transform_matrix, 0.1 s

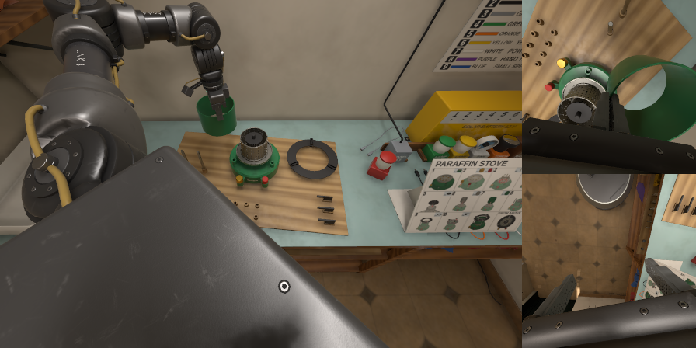R 375 -274 444, 0 0 -100, 48 88 0, 110. L 434 572 276, 0 0 -100, 46 89 0, 3. Base. Head 43 56. Camera 103 49 778, 41 39 -83, 69 -73 0
right matrix: -0.877 0.481 0.000 0.375 0.481 0.877 -0.004 -0.274 -0.003 -0.004 -1.000 0.444; gripper: 0.110
left matrix: -0.890 0.455 0.002 0.434 0.455 0.890 0.001 0.572 -0.002 0.002 -1.000 0.276; gripper: 0.003
base: 0.000 0.000 0.000
head: 0.758 0.970

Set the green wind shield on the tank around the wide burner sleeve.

right matrix: -0.877 0.481 0.001 0.375 0.481 0.877 -0.004 -0.274 -0.002 -0.003 -1.000 0.444
left matrix: -0.818 0.575 0.002 0.455 0.575 0.818 0.000 0.520 -0.002 0.002 -1.000 0.300; gripper: 0.000
